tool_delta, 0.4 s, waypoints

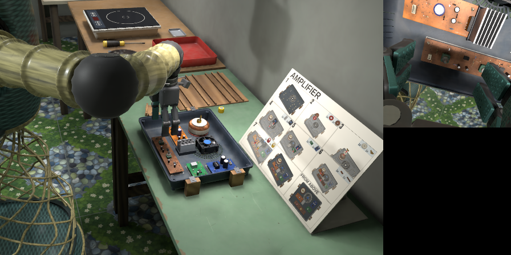R -27 730 1107, 0 100 0, 37 0 -93, 87. Base. Camera 822, 4 55 83, 100 -8 0

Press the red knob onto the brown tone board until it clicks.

R487390496501499500459 B500500500
